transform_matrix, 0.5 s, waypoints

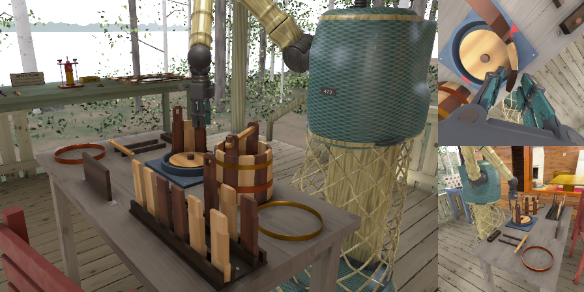R 537 -310 940, -4 -1 -100, -89 -46 4, 34. Base. Camera 1326 687 1271, -63 -71 -32, -75 66 1
matrix: 0.458 -0.888 -0.036 0.537 -0.889 -0.458 -0.012 -0.310 -0.006 0.038 -0.999 0.940; gripper: 0.034
base: 0.000 0.000 0.000

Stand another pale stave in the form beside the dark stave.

matrix: 0.446 -0.894 -0.034 0.549 -0.895 -0.446 -0.010 -0.303 -0.006 0.035 -0.999 0.994
